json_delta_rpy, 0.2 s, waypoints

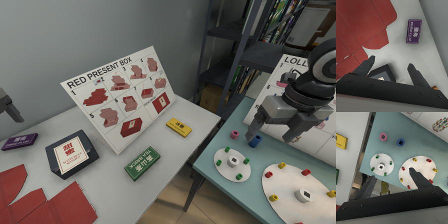R 349 -261 172, 0 0 -100, 0 -100 0, 92. L 344 503 157, -5 10 -99, 99 13 -4, 91. Base. Head 3 43. Camera 122 4 466, 73 4 -69, 5 -100 0

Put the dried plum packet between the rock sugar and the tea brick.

{"right": {"position": {"x": -0.8, "y": -0.3, "z": 0.0}, "rotation": {"roll": 0.2, "pitch": 0.2, "yaw": 0.0}}, "left": {"position": {"x": 46.7, "y": 91.7, "z": -62.0}, "rotation": {"roll": 5.0, "pitch": -0.9, "yaw": 9.7}}, "base": {"forward": 0.1, "left": 0.0, "turn_left": 0.0}}
